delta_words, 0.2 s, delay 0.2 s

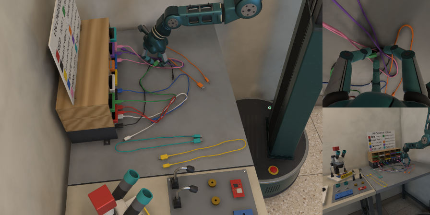R -82 1038 1079, -2 99 15, 98 -1 19, 35, tips 0 -22 152, 26 15 153, -22 13 153. Base. Camera 1058, -5 78 62, 100 6 0

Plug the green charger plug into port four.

R down 1 close 6t500504500i500500500m505497501 B500500500
